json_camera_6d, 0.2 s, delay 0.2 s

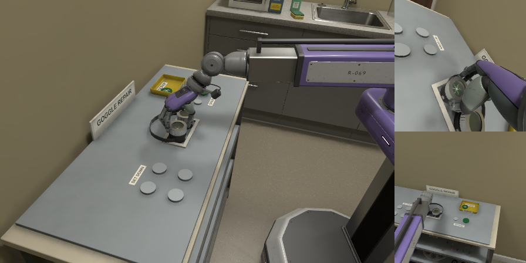R -64 -18 956, -4 79 61, -96 14 -24, 52, tips 16 14 122, 24 80 123, 6 81 123, -8 28 64, -17 31 56. Base. Camera 1467, 5 -80 -60
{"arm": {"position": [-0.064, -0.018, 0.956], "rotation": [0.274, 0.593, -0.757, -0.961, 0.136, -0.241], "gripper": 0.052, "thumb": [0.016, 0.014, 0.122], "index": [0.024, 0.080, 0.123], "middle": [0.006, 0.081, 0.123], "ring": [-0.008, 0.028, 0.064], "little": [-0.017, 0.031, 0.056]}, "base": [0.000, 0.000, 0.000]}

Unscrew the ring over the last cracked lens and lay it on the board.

{"arm": {"position": [-0.065, -0.019, 0.956], "rotation": [0.922, 0.266, -0.281, -0.384, 0.543, -0.746], "gripper": 0.037, "thumb": [0.016, 0.041, 0.115], "index": [0.022, 0.064, 0.121], "middle": [0.006, 0.066, 0.120], "ring": [-0.008, 0.028, 0.063], "little": [-0.017, 0.031, 0.058]}, "base": [0.000, 0.000, 0.000]}
